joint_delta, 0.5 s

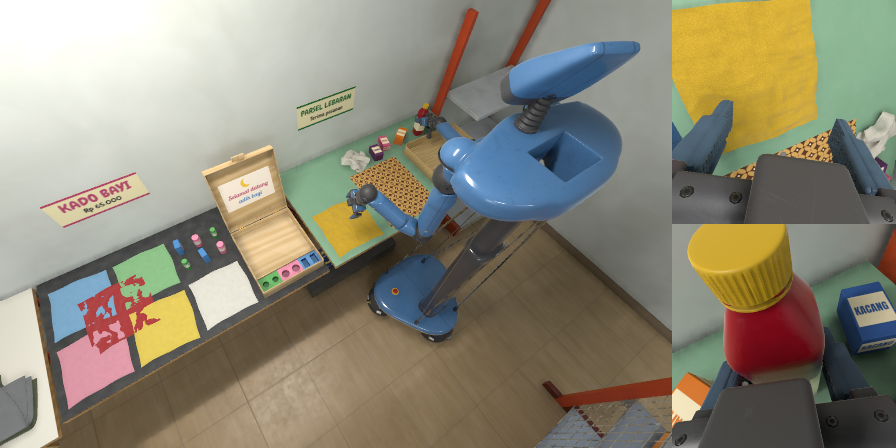R joints 18 32 48 -3 -23 3, 761 -438 963, 79 -27 -55, -33 -95 0, 63. L joints 41 -7 135 16 -109 37, 374 389 1064, 41 0 -91, 86 -35 38, 94. Torso joints 800. Base. Camera -316 1004 2323, 43 -33 -84, -55 -84 5

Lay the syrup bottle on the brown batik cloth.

R500470634508396491495 L503499501502500498500 B500500500
